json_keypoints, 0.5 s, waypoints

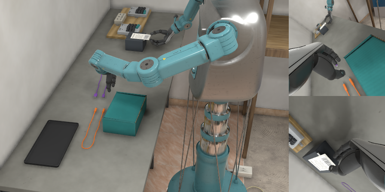R 361 -635 897, 100 9 0, 0 0 -100, 26, tips 15 26 124, 21 67 125, 4 67 125. L 515 54 957, 0 0 -100, 13 99 0, 30, tips 15 -24 124, 21 -69 125, 4 -69 125. Base. Camera 231 1763 2026, 6 -84 -54, -100 -8 1
{"right": {"points": [241.2, -645.3, 897.6, 360.8, -634.6, 920.4, 360.7, -634.5, 874.4], "thumb": [15.1, 26.4, 124.1], "index": [21.5, 67.2, 125.5], "middle": [4.5, 67.5, 125.0]}, "left": {"points": [515.7, 53.6, 1077.2, 518.7, 78.5, 957.2, 512.1, 29.2, 957.1], "thumb": [15.0, -24.4, 124.4], "index": [21.3, -69.3, 125.4], "middle": [4.2, -68.9, 125.3]}, "base": [0.0, 0.0, 0.000]}

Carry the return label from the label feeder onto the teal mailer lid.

{"right": {"points": [259.3, -647.3, 896.9, 378.9, -637.0, 919.0, 378.8, -636.9, 874.2], "thumb": [15.1, 28.3, 124.1], "index": [21.5, 64.7, 125.5], "middle": [4.5, 65.5, 124.9]}, "left": {"points": [515.8, 53.7, 1077.1, 518.7, 78.5, 957.2, 512.2, 29.3, 957.1], "thumb": [15.1, -24.1, 124.5], "index": [21.2, -69.4, 125.4], "middle": [4.2, -69.0, 125.3]}, "base": [0.0, 0.2, 0.000]}
